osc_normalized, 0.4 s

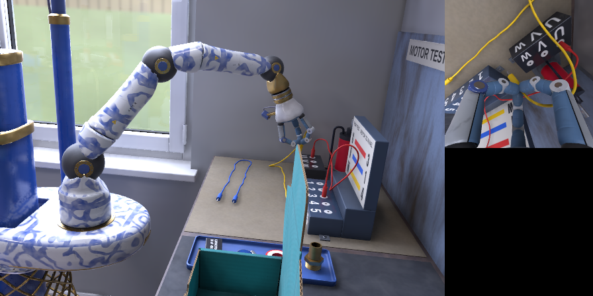R 661 223 132, 46 2 -89, 81 41 42, 2, tips 0 -7 130, 9 4 133, -9 3 133. Base. Camera 530 -1001 496, -9 95 -31, 99 11 6

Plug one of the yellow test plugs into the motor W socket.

[0.226, 0.163, -0.087, 0.316, -0.266, -0.400, 1.00, 0.000, 0.000, 0.000, 0.000, 0.000, 0.000, 0.000, 0.000, 0.000, 0.000, 0.000, 0.000]
